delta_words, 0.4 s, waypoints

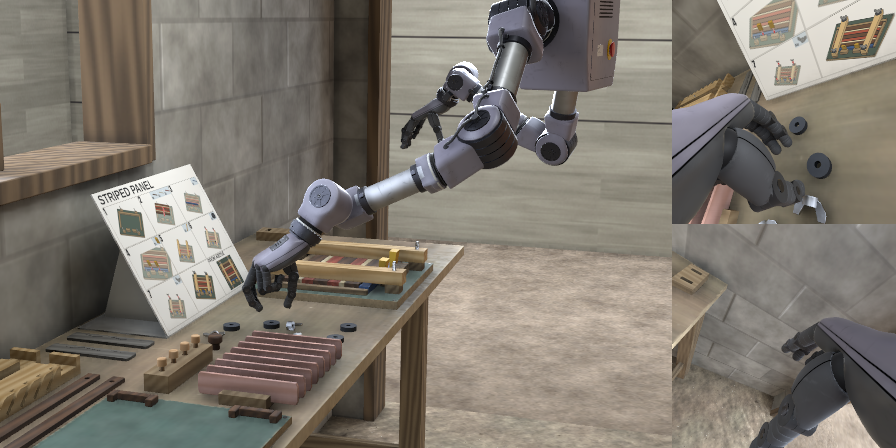R 249 360 2854, 0 100 0, -88 0 47, 96, tips 15 -12 123, 26 105 124, 5 106 125, -16 106 122, -40 102 103. L -117 541 1888, 0 100 0, 98 0 21, 41, tips 15 -19 124, 23 -75 126, 5 -75 125, -11 -40 66, -27 -38 59. Base. Camera 597, 0 20 98, 100 -1 0

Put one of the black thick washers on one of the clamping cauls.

R right 0t500500500i500500500r500500500 L left 5 down 39 away 22 tipaway 0 close 1t500500500i500500500r500500500l500500500 B500500500
